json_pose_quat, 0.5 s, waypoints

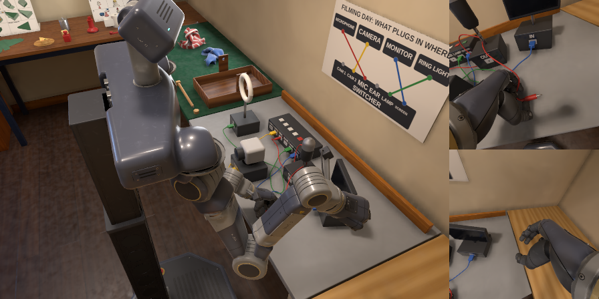R 443 -330 317, 24 35 -90, 82 -57 0, 29, tips 15 25 124, 23 69 126, 6 69 125, -10 40 66, -21 39 60. L 377 -66 5, 7 -34 -94, -98 -20 -1, 15, tips 17 -26 106, 17 -68 108, 6 -44 75, -10 -40 66, -21 -40 59. Base. Camera -36 -707 1011, 26 70 -67, 93 -36 -1
{"right": {"position": [0.443, -0.330, 0.317], "rotation": [0.103, -0.865, -0.452, -0.194], "gripper": 0.029, "thumb": [0.015, 0.025, 0.124], "index": [0.023, 0.069, 0.126], "middle": [0.006, 0.069, 0.125], "ring": [-0.010, 0.040, 0.066], "little": [-0.021, 0.039, 0.060]}, "left": {"position": [0.377, -0.066, 0.005], "rotation": [0.109, 0.761, -0.625, 0.137], "gripper": 0.015, "thumb": [0.017, -0.026, 0.106], "index": [0.017, -0.068, 0.108], "middle": [0.006, -0.044, 0.075], "ring": [-0.010, -0.040, 0.066], "little": [-0.021, -0.040, 0.059]}, "base": [0.000, 0.000, 0.000]}

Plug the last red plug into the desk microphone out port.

{"right": {"position": [0.443, -0.330, 0.318]}, "left": {"position": [0.376, -0.052, 0.078], "rotation": [0.081, 0.767, -0.628, 0.100], "gripper": 0.041, "thumb": [0.015, -0.008, 0.116], "index": [0.016, -0.085, 0.118]}}
